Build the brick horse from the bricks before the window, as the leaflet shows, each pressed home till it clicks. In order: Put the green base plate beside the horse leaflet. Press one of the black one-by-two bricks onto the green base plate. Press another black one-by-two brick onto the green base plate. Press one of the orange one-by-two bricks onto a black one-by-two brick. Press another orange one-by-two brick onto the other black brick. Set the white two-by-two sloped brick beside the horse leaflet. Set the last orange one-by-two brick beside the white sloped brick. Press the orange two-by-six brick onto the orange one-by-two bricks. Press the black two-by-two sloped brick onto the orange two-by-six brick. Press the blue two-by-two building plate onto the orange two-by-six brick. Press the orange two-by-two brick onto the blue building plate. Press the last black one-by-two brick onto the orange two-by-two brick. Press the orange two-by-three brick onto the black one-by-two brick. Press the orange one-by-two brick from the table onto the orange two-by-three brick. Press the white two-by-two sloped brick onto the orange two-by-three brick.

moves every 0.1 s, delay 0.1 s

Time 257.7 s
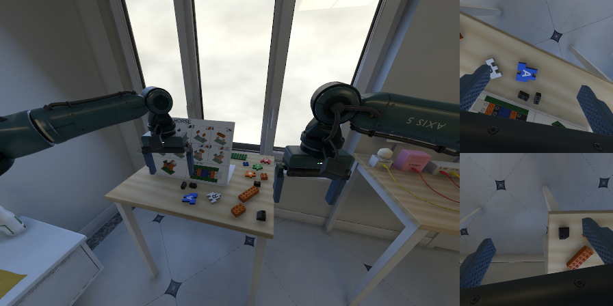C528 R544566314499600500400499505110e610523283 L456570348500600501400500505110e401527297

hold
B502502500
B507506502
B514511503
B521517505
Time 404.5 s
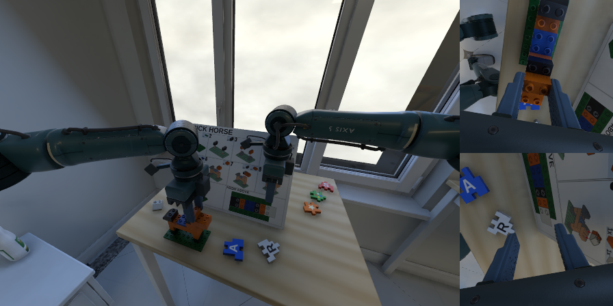C528 R531579333500600500534500594046e594522295 L478584320501600500534499594031e405531301

L500508500
R500501501 L500504500
L500501500
L500500500
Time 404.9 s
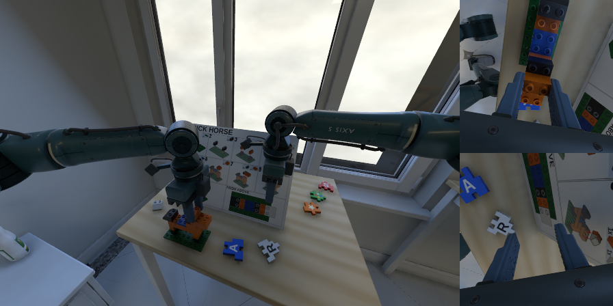C528 R531579333500600500534500594046e594523294 L478584320501600500534500594031e405531301

hold
hold
R490504494504500513500 L500500500500500500510
R479508487509500526500
R474510482512500535500
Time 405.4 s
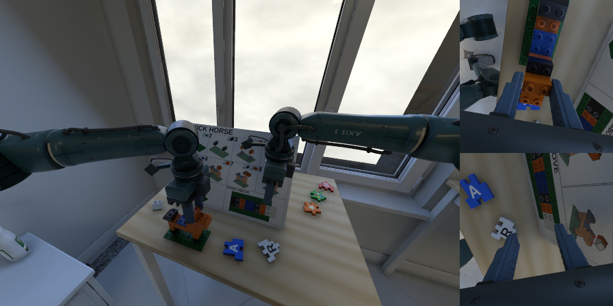C528 R527581331483598506534500594046e601526291 L478584320501600500534500594041e405531301

R471508481512500537500 L500498500
R471507481512500538500e540535469 L500488500
R471505480513500539500 L499479502500501500506
R472504479513500539500 L489485508500507500500
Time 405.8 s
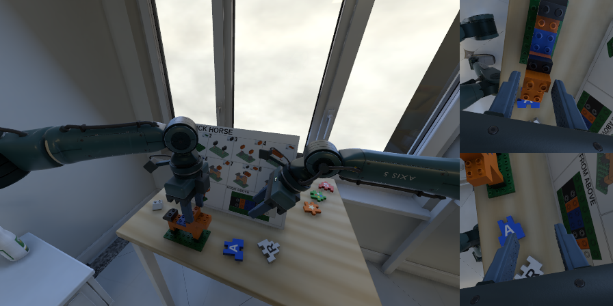C528 R515584324436574523534500594046e617541279 L478579320501600500535500594047e405529300

R474503480513500539500 L478497515500514500500
R477502483511500534500 L472507519500518500500e484506491
R481501485510500529500 L472511520500520500500e485506491
R482501486509500526500 L471513520500521500500
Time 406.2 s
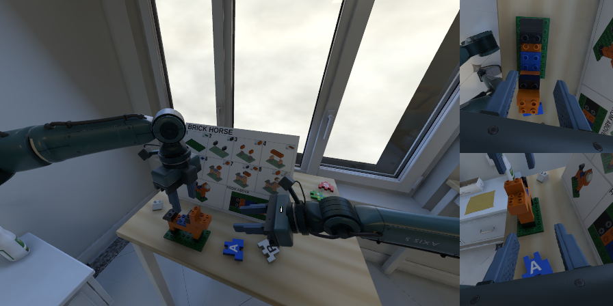C528 R505585317411531533534500594046e622558270 L468581327501600500556500583047e399531297

R480504488507499520500 L464517525500526501500
R480506491504500514500 L458520529501531501500
R487504496502500508500 L455522532501534500500
R496502499 L457521530500533500500
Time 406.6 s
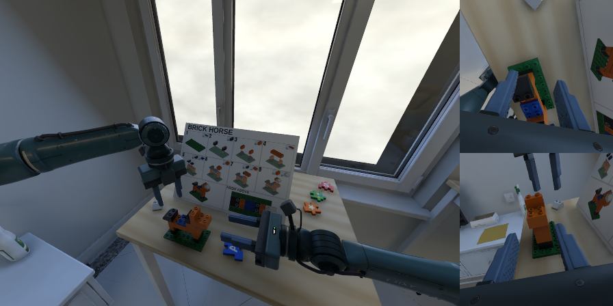C528 R498587313406508534534500594046e618577266 L449589341501600500588500547047e392537293

L462520527500529500500
L469520522501524500500
L476519516501517500500e498505499
L485517510501509501500
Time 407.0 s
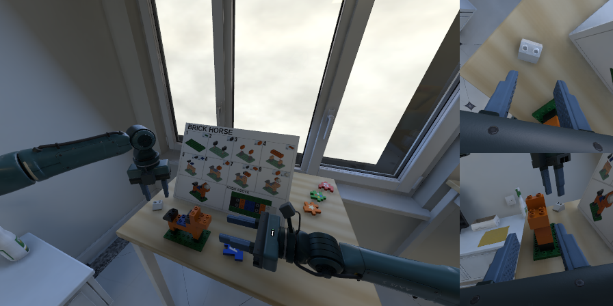C528 R498587313406509534534500594046e618577266 L437598349500600499598500519047e390542291

L493511505
hold
hold
L500499500
L500501501
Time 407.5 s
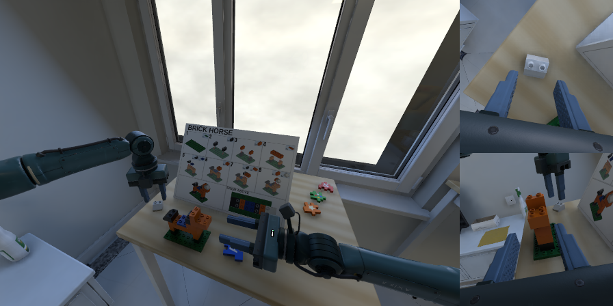C528 R498588313406509534534500594046e618577266 L436600350500600500598500517047e390542291

L498509503500499500500
L498517505
L498522504500499500500
L499521502
